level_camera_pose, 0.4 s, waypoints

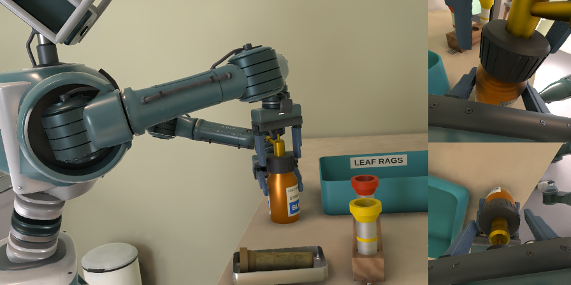R 123 304 1158, 0 100 0, -92 0 -40, 84. L 124 380 1155, 7 35 -93, -100 -1 -8, 72. Base. Camera 1280, -2 21 98, 99 11 0
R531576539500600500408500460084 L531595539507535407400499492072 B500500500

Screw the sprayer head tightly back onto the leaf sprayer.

R531576539500600500408500461046 L531595539507535407400499492062
